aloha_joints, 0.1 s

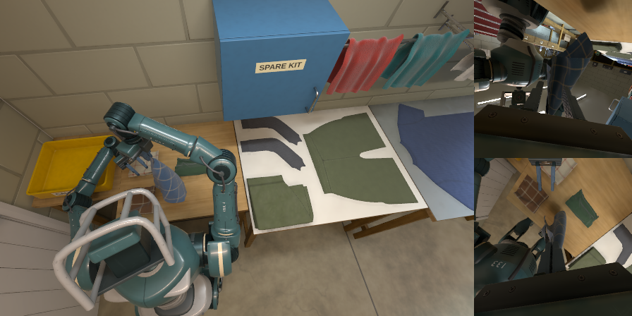R joints 142 6 -93 68 -41 110 -169, 349 17 430, 0 0 -100, 86 -51 0, 2. L joints 64 35 -56 68 153 -110 97, 424 134 191, -70 -71 -4, 71 -70 0, 37. Torso joints 323. Base. Camera -44 -245 1080, 48 -6 -87, -9 -100 2
[1.110, 0.605, -0.980, 1.186, 2.676, -1.916, 1.693, 0.34, 2.480, 0.099, -1.621, 1.186, -0.715, 1.913, -2.956, 0.02, 0.323, 0.000, 0.000, 0.000]

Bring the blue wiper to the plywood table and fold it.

[1.049, 0.671, -0.964, 1.311, 2.672, -1.807, 1.695, 0.33, 2.480, 0.098, -1.620, 1.186, -0.716, 1.913, -2.957, 0.01, 0.323, 0.000, 0.000, 0.000]
